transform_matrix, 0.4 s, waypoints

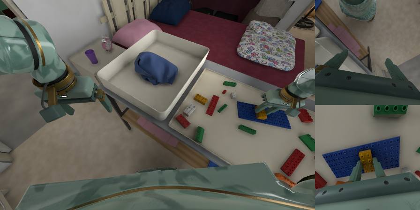R 375 -521 34, 0 -1 -100, 33 94 -1, 32. L 357 193 195, 0 0 -100, 0 100 0, 110. Base. Camera 169 -6 511, 51 -4 -86, -8 -100 0
right matrix: -0.943 0.332 0.002 0.375 0.332 0.943 -0.007 -0.521 -0.004 -0.006 -1.000 0.034; gripper: 0.032
left matrix: -1.000 0.000 0.000 0.357 0.000 1.000 0.000 0.193 0.000 0.000 -1.000 0.195; gripper: 0.110
base: 0.000 0.000 0.000

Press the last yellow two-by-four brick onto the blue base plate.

right matrix: -0.944 0.331 -0.008 0.375 0.331 0.944 -0.003 -0.521 0.006 -0.006 -1.000 0.048; gripper: 0.041
left matrix: -1.000 -0.001 0.000 0.358 -0.001 1.000 0.000 0.193 0.000 0.000 -1.000 0.195
